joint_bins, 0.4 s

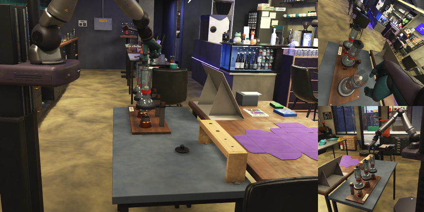R joints 16 36 55 109 -11 19 -33, 446 293 355, 0 2 -100, 38 93 2, 18, tips 15 24 124, 15 70 125, 7 43 71, -10 41 62, -21 39 56. Torso joints 824. Base. Camera 597 -1229 544, -6 96 -26, 100 7 3

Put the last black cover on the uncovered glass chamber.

138 141 101 127 126 107 132 47 128 128 128 128 128 129 128 128 129 128 128 128 128 128 129 128 128 128 128
